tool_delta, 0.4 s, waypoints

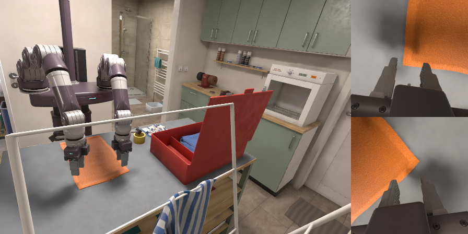R -337 530 600, 0 100 0, 9 0 -100, 39. L -182 544 703, -1 100 1, -62 -2 78, 42. Base. Camera 1462, 5 38 92, 99 -13 0

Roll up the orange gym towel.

R528500526500501449500 L511496518500500500500 B500500500
